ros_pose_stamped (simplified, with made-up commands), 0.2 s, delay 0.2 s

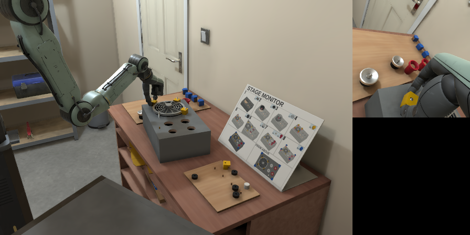R 596 180 151, 0 0 -100, 88 47 0, 12, tips 19 35 148, 20 78 150, 8 54 76, -13 52 68. Base. Camera -69 -1046 747, 49 75 -45, 83 -56 -2
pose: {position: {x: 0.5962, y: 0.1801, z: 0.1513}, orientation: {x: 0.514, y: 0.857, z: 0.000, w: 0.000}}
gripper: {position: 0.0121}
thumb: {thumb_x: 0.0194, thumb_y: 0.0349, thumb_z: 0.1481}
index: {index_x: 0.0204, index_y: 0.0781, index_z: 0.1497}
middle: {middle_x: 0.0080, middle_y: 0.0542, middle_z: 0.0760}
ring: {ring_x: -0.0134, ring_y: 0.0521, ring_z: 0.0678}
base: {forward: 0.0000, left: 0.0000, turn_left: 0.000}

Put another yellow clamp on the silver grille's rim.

pose: {position: {x: 0.5963, y: 0.1794, z: 0.1416}, orientation: {x: 0.514, y: 0.858, z: 0.000, w: 0.001}}
gripper: {position: 0.0000}
thumb: {thumb_x: 0.0210, thumb_y: 0.0471, thumb_z: 0.1450}
index: {index_x: 0.0221, index_y: 0.0652, index_z: 0.1463}
middle: {middle_x: 0.0080, middle_y: 0.0538, middle_z: 0.0762}
ring: {ring_x: -0.0133, ring_y: 0.0522, ring_z: 0.0678}
base: {forward: 0.0001, left: 0.0000, turn_left: 0.000}
